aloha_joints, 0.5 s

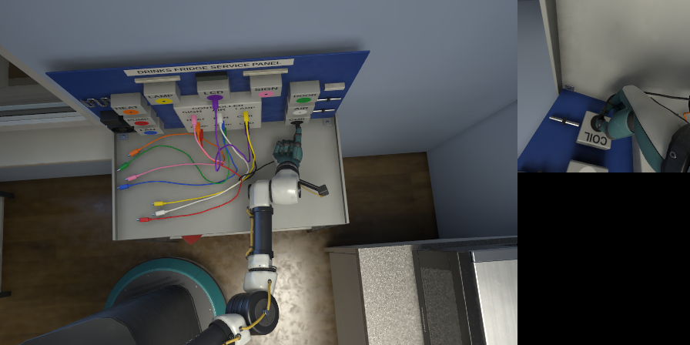R joints 3 50 66 40 -27 -156, 466 -706 84, 86 -51 -4, 4 14 -99, 0, tips 15 36 124, 16 57 126, 7 45 63, -10 42 56, -22 42 51. Torso joints 440. Base. Camera 185 -498 1270, 17 -5 -98, -30 -95 0
[0.052, 0.867, 1.159, 0.702, -0.474, -2.728, 0.00, 0.015, 0.036, 0.124, 0.016, 0.057, 0.126, 0.007, 0.045, 0.063, -0.010, 0.042, 0.056, -0.022, 0.042, 0.051, 0.440, 0.000, 0.000, 0.000]

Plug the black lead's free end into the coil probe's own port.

[0.131, 0.854, 1.084, 0.824, -0.480, -2.921, 0.00, 0.021, 0.077, 0.101, 0.025, 0.018, 0.100, 0.007, 0.045, 0.063, -0.011, 0.043, 0.056, -0.021, 0.041, 0.052, 0.440, 0.000, 0.000, 0.000]
